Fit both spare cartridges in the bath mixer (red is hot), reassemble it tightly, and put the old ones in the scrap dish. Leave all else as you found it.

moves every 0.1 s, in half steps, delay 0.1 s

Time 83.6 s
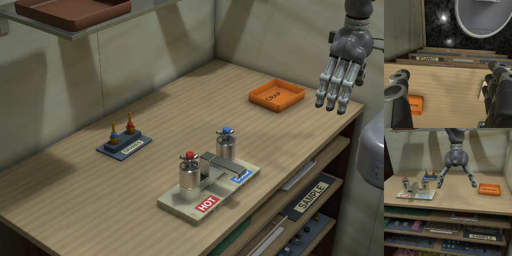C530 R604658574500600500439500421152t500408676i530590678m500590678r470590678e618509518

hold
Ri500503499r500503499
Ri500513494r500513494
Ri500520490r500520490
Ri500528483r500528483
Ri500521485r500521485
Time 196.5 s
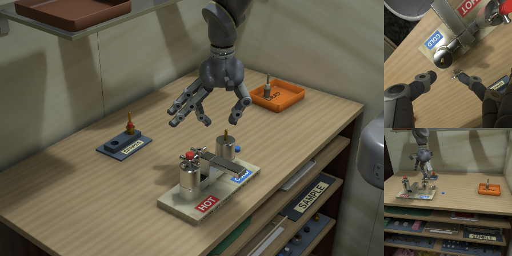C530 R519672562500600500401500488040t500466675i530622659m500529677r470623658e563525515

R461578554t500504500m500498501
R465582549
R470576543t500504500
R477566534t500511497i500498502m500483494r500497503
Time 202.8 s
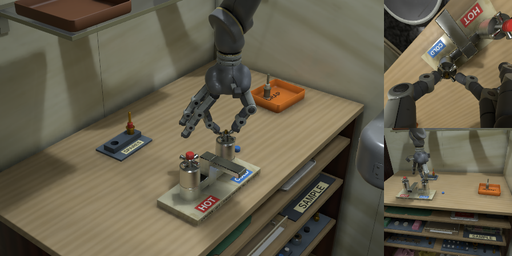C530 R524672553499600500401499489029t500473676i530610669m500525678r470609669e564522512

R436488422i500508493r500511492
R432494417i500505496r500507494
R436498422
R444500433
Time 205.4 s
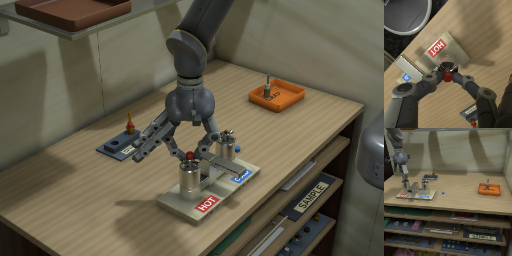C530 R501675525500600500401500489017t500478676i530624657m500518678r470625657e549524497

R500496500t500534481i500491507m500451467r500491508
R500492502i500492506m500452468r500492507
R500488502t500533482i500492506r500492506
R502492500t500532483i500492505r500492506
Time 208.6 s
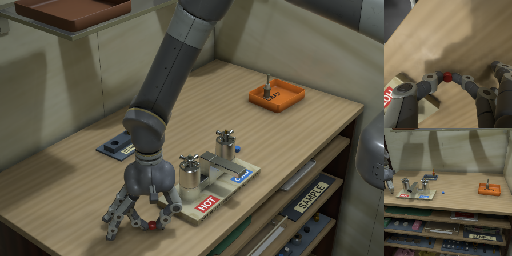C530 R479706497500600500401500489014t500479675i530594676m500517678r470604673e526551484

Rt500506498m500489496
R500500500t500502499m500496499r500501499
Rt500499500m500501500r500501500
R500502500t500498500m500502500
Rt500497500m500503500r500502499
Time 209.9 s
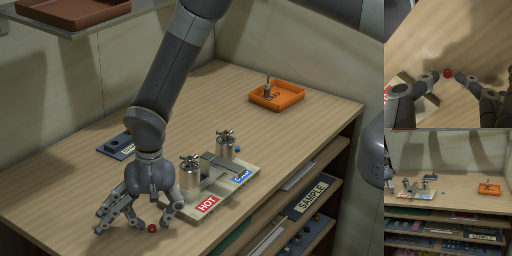C530 R480703497500600500401500489031t500470676i530622659m500525678r470621660e528546482

R522412525e540428508
R530414538e545430516
R539422549e548438521
R544430554e550444525
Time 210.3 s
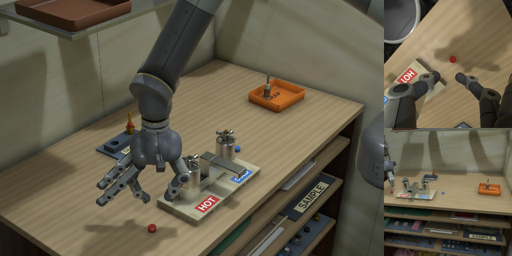C530 R483686502499600500401499489030t500472676i530624657m500526678r470625657e535534484

R549438560
R552446565
R549460562
R544474552
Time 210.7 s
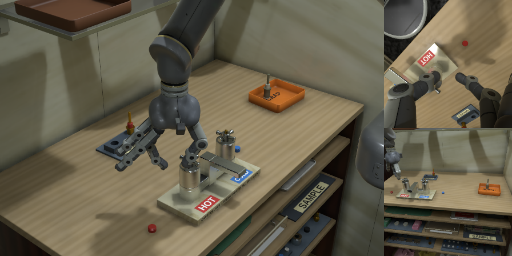C530 R495671517499600500401499489030t500472676i530624657m500526678r470625657e549521492

R532490538
R518504524
R508508511
hold
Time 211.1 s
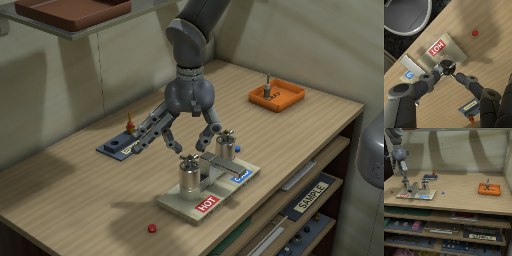C530 R501670525499600499401499489030t500472676i530624657m500526678r470625657e551520496

hold
hold
R500514500
R500528500
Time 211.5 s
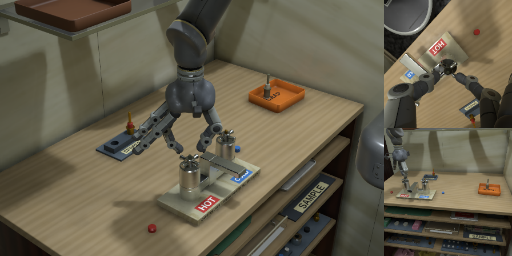C530 R501670525500600500401500489030t500472676i530624657m500526678r470625657e551520496

R500536500
R500534500
R500526500
R500514500t500505500m500495500
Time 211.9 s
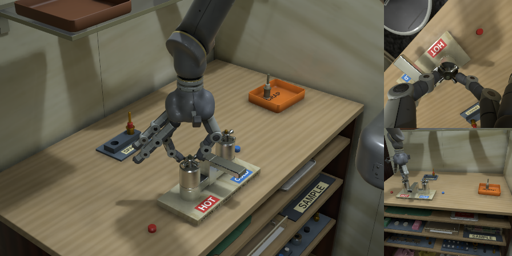C530 R501678525500600500401500489030t500472676i530624657m500526678r470625657e548526498

R500506500
Rt500505500m500495500
Rt500505500m500495500
Rt500509497i500499501m500487495r500498501
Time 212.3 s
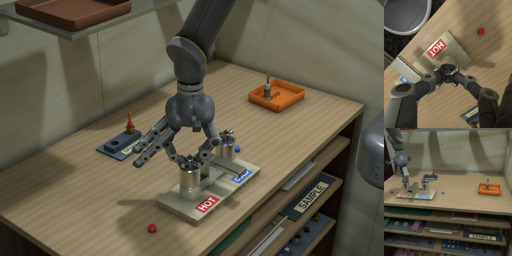C530 R501679525500600500401500489020t500477676i530624657m500521678r470625657e547526498

Rt500519492i500496504m500472487r500495504
Rt500525488i500492507m500462479r500493506
R500498500t500522490i500491507m500468484r500492506
R500482500i500492506m500468484r500492506
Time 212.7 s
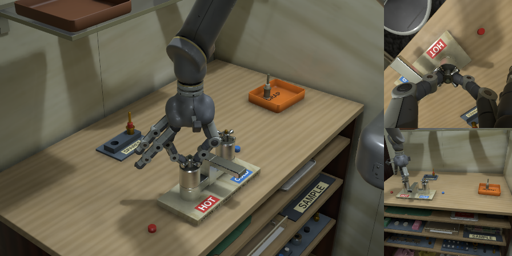C530 R501679525500600500401500489015t500480675i530617663m500518677r470618663e547526498

R500462500i500492506r500492506
R500444500i500492505r500492505
R496436503i500492505r500492505
R483452510r500492505
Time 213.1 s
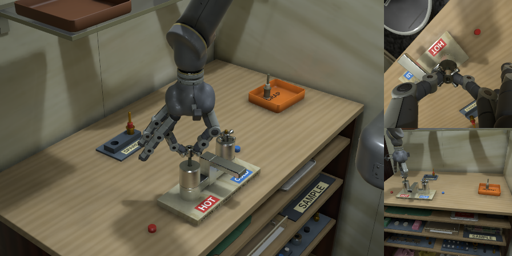C530 R501670525499600500401499489015t500480675i530608670m500518677r470609669e550521496

R468480517i500494503r500492505
R453526525i500494503r500492505
R444562530i500494503r500494503
R444582530i500494503
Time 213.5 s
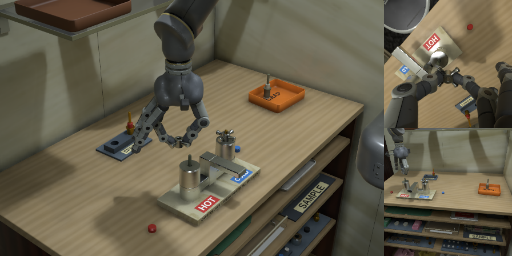C530 R491672530500600499401500489015t500480675i530600674m500518677r470599675e547527498

R448588530
R455590527i500496502r500498500
R461588522502500502500
R466580517
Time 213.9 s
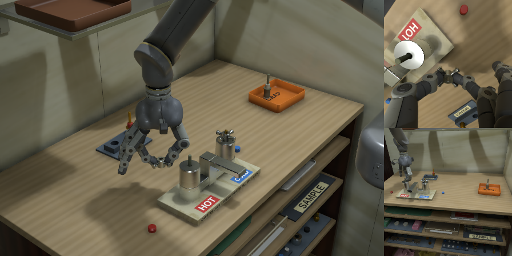C530 R482689535501600499401501489015t500480675i530596676m500518677r470596676e539542502

R474570514
R483558510
R489546508
R494528503
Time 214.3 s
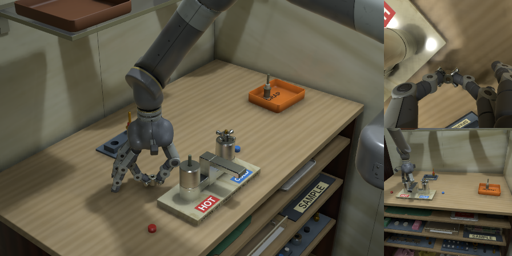C530 R477703538501600500401501489015t500480675i530595676m500518677r470595676e533558505

R498516500t500516494m500475489r500499501
R500508500t500505498m500491497r500499500
Rt500499500m500501500r500500499
Rt500498500m500502500r500501500
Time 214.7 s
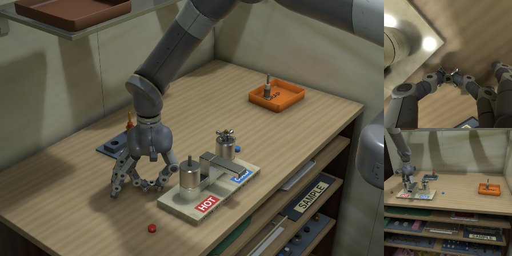C530 R476707538500600500401500489017t500478675i530595676m500519678r470594676e532563506

Rt500497500m500503500r500501500
Rt500496500m500503500
hold
Ri500508496m500503500r500508496
R500498500t500498500i500517491r500518490
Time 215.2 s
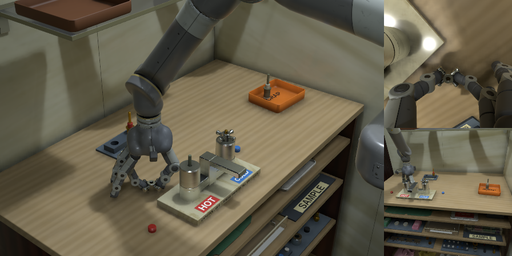C530 R476707538500600500401500489026t500474675i530597676m500523678r470597675e532562506

R500486500i500517490m500502500r500520488
R502468500t500498500i500514490r500518488
R508442497m500501500r500512491
R511420494t500495500i500508494m500505500r500508494
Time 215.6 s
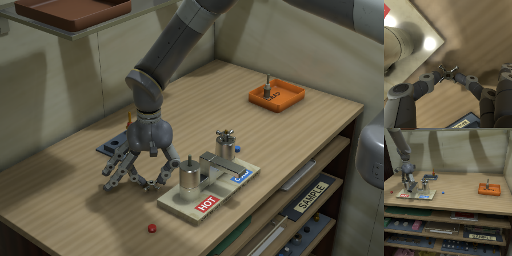C530 R477702538500600500401500489029t500473675i530611668m500525678r470618662e533560505

R521410489t500487500m500513500r500505496
R530412484t500487500i500507494m500513500
R539416478i500505496
R549424475t500495500i500508493
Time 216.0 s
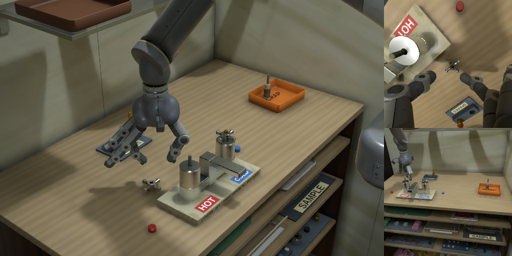C530 R483680534499600501401499489054t500461676i530617664m500538678r470624657e541537501

R558434469i500509492
R564446467i500505496
R562468467i500502498
R553488472
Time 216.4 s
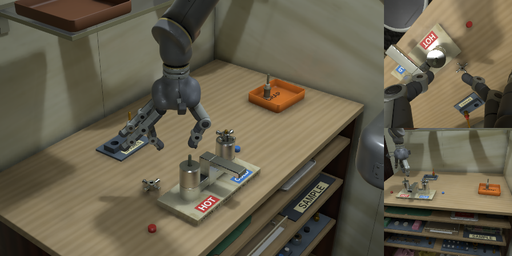C530 R495669528499600501401499489057t500459675i530624658m500539678r470624658e548525497

R534504481
R517510490
R506508497
hold
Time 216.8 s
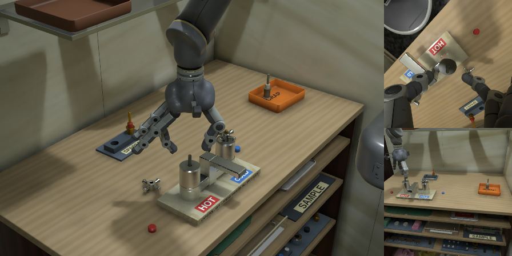C530 R501670525500600500401500489057t500459675i530625657m500539678r470624658e552520496

hold
hold
R500516500
R500532500
R500548500
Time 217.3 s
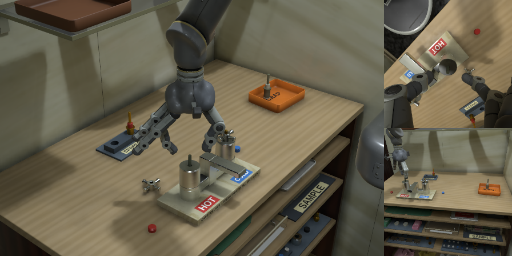C530 R501671525500600500401500489057t500459675i530625657m500539678r470624658e551521496

R500556500500498500500
R502552500
R500540500500500500500
R500524500e486518500
